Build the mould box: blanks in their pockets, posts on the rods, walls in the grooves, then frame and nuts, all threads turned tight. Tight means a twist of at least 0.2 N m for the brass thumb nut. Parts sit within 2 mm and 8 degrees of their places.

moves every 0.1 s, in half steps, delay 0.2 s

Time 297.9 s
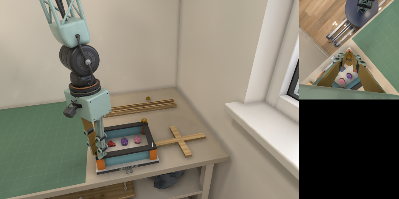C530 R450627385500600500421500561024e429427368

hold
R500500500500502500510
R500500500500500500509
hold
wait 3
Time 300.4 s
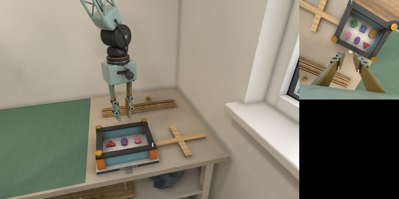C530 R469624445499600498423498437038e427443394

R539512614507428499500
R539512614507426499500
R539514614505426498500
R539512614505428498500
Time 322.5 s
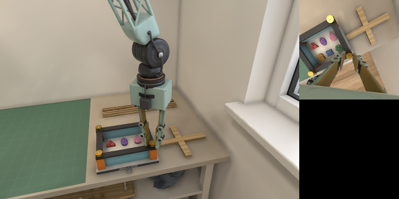C530 R499626396500600500597500477033e449440364

R500500500500420500500
R500500500500420500500
R500500500500420500500
R500500500500420500500
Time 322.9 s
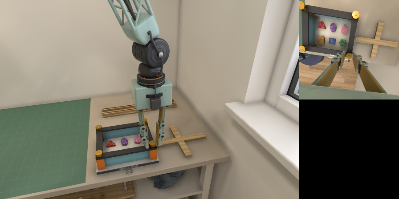C530 R499626396500600500593500537033e449440364

R500500500502420501500
R500500500502420501500
R500500500501420498500
R498500499501422498500
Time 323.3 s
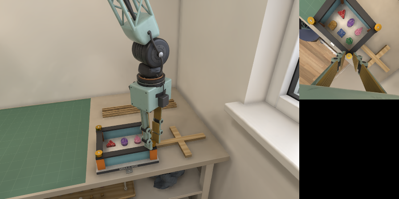C530 R499626396499600500555500584033e449440364

R500498500500440500500
R502500501500464500467
R500500500500494500500
R500500500500518500500
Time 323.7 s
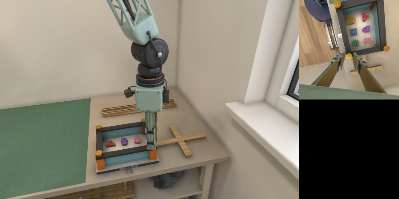C530 R499626396500600500507500600033e449439364

R500500500500546500500
R500500500500568500500
R500500500500578500500
R500500500500580500500
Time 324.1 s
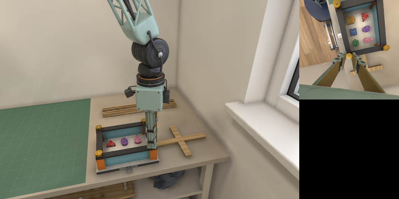C530 R499626396500600500528500596024e449439364

R500500500500580500500
R500500500500580500500
R500500500500580500500
R500500500500580500500
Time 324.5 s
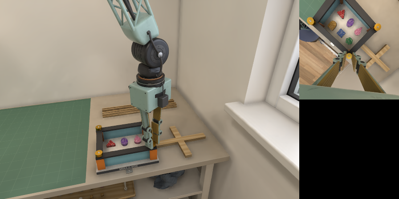C530 R499626396500600500578500563024e449439364

R500500500500578500500
R500500500500578500500
R500500500500580500500
R498500499500580500500
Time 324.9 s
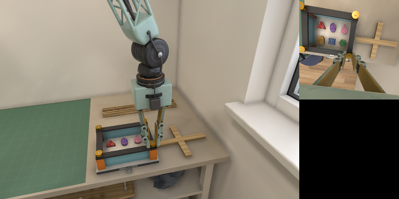C530 R499626396500600500600500507024e449439364

R498500499500580500500
R498500499500580500500
R498500499500580500500
R498500499500580500500
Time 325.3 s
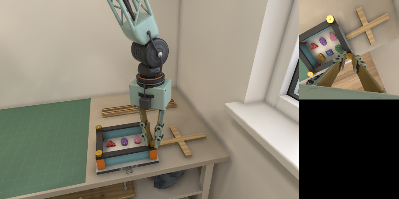C530 R499626396500600500586500448024e449440364

R498500499500580500500
R498500499500578500500
R498500499500578500500
R498500499500580500500
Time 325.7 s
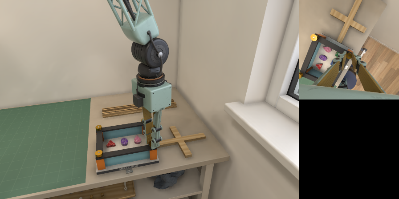C530 R499626396500600500541500409024e449440364

R498500499500580500500
R498500499500580500500
R498500499500580500500
R498500499500580500500
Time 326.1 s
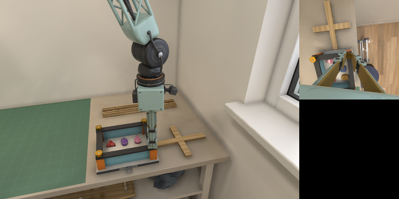C530 R499626396500600500481500402024e449440364

R498500499500578500500
R498500499500578500500
R498500499500580500500
R498500499500580500500
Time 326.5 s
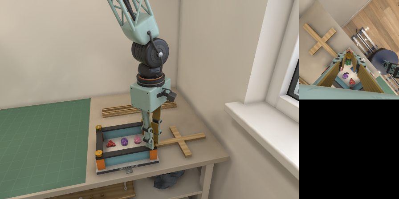C530 R499626396500600500429500430024e449440364

R500500500500580500500
R500500500500578500500
R500500500500578500500
R500500500500580500500
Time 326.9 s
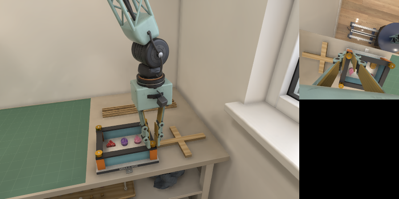C530 R499626396500600500401500484024e449440364

R500500500500580500500
R500500500500580500500
R500500500500574500500
R500500500500554500500
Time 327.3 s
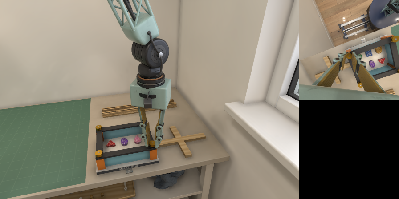C530 R499627396500600500410500543024e449440364

R500500500500532500510
R500500500500516500509
hold
hold
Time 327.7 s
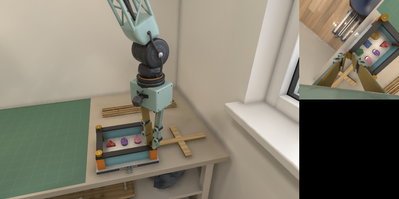C530 R499627396500600500431500572028e449440364

hold
hold
R500500500500466500500
R500500500500432500500
R500500500500418500500
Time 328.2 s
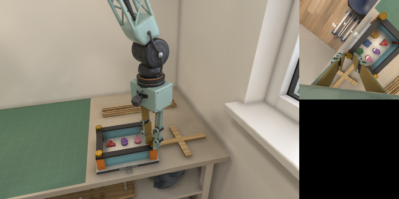C530 R499627396500600500429500570033e449440364

R500500500500418500500
R500500500502420501500
R500500500502420501500
R500500500500420500500
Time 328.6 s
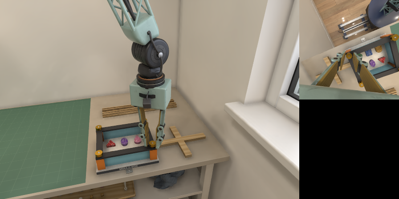C530 R499627396500600500401500517033e449440364

R499500502500420500500
R500500500500420500500
R501500498500420500500
R500500500500420500500
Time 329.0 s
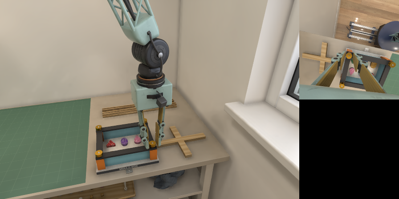C530 R499627396500600500410500457033e449440364

R500500500500420500500
R500500500500420500500
R500500500500420500500
R500500500500420500500
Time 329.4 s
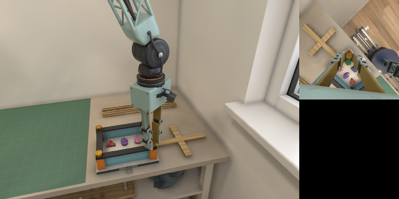C530 R499627396500600500451500413033e449440364

R500500500500420500500
R500500500500420500500
R500500500500420500500
R500500500500420500500
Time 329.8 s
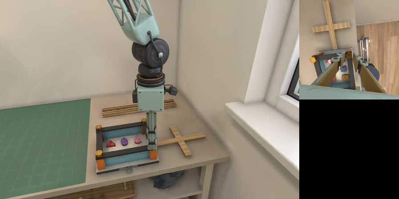C530 R499627396500600500510500401033e449440364

R500500500500420500500
R500500500500420500500
R500500500500420500500
R500500500500420500500
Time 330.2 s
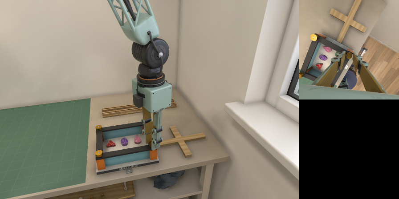C530 R499627396500600500566500425033e449440364

R500500500500420500500
R500500500500420500500
R500500500500420500500
R500500500500420500500
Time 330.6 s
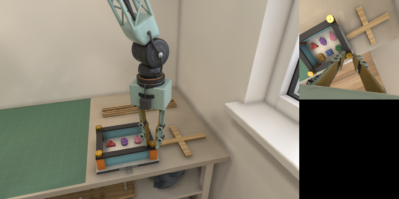C530 R499627396500600500597500476033e449440364

R500500500500420500500
R500500500500420500500
R500500500500420500500
R500500500502420501500
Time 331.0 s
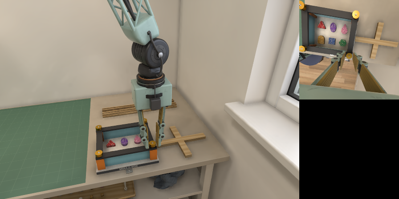C530 R499627396500600500593500537033e449440364

R500500500502420501500
R500500500500420500500
R500500500500420500500
R500500500500422500500
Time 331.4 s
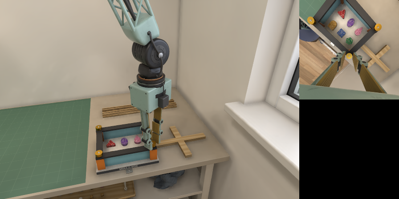C530 R499627396500600500555500584033e449440364

R500500500500440500500
R500500500500464500467
R500500500500494500500
R500500500500518500500
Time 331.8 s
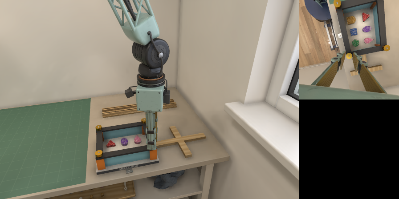C530 R499627396500600500507500600033e449440364

R500500500500546500500
R500500500500568500500
R500500500500578500500
R500500500500580500500
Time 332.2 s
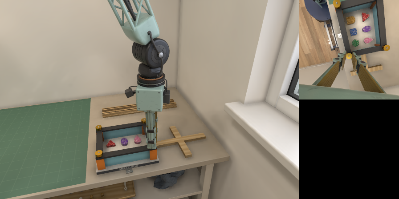C530 R499627396500600500528500596024e449440364

R500500500500580500500
R500500500500580500500
R500500500500580500500
R500500500500578500500
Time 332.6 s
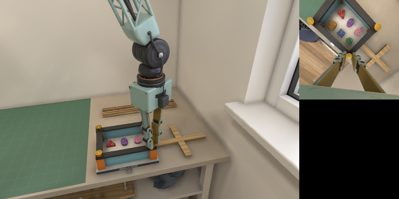C530 R499627396500600500578500563024e449440364

R500500500500578500500
R500500500500580500500
R498500499500580500500
R498500499500580500500
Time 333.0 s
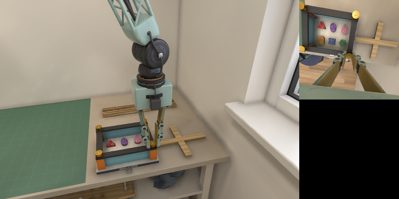C530 R499627396500600500600500507024e449440364

R498500499500580500500
R498500499500580500500
R498500499499578502500
R498500499499578502500
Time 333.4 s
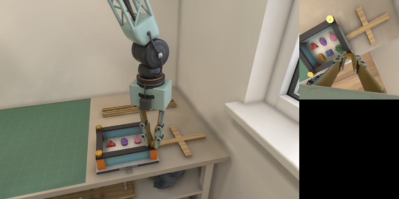C530 R499627396500600501586500448024e449440364

R498500499500580500500
R498500499500580500500
R498500499499580502500
R498500499499580502500
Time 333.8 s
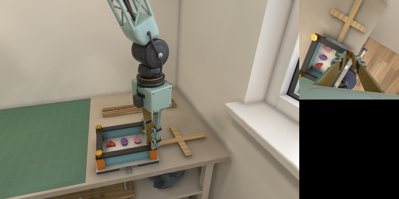C530 R499627396501600500541500409024e449440364

R498500499499578502500
R498500499500578500500
R498500499500580500500
R498500499500580500500
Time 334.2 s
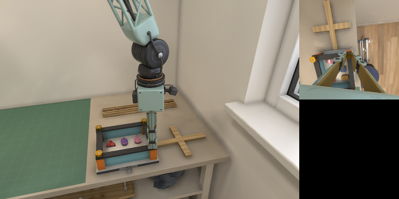C530 R499627396500600500482500402024e449440364

R498500499499580502500
R498500499501580503500
R498500499500580500500
R498500499500580500500
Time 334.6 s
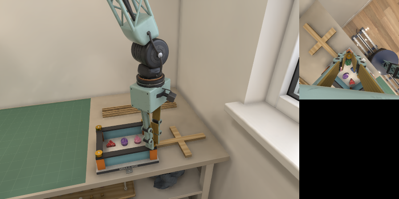C530 R499627396500600500428500430024e449440364

R499500502500578500500
R500500500502578501500
R500500500500580500500
R500500500500580500500
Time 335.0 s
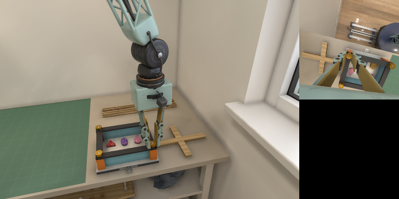C530 R499627396500600500401500483024e449440364

R500500500500580500500
R500500500500580500500
R500500500500574500500
R500500500500554500500
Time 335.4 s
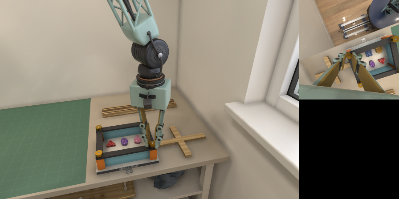C530 R499627396500600500410500543024e449440364

R500500500500532500510
R500500500500514500509
hold
hold
